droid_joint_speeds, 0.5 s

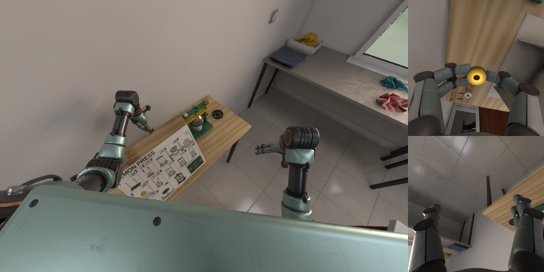R joints 0 7 127 1 -110 -89, 437 -284 263, 27 -11 -96, 1 99 -12, 126, tips 0 -75 146, 12 74 147, -12 74 147. L joints 24 22 78 21 -103 59, 530 394 192, -1 0 -100, -45 -89 0, 22, tips 0 22 130, 12 -16 131, -12 -17 130. Torso joints 895. Base. Camera 122 9 842, 53 6 -85, 12 -99 0

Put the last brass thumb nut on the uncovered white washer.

[0.00, 0.00, 0.00, 0.00, 0.00, 0.00, 0.00, 0.000, 0.000, 0.000, 0.000, 0.000, 0.000, 0.000, 0.000, 0.000, 0.28, -0.38, -0.03, -0.37, -0.22, 1.46, 0.94, 0.000, 0.000, 0.000, 0.000, 0.000, 0.000, 0.000, 0.000, 0.000, 0.000, 0.000, 0.000, 0.000]
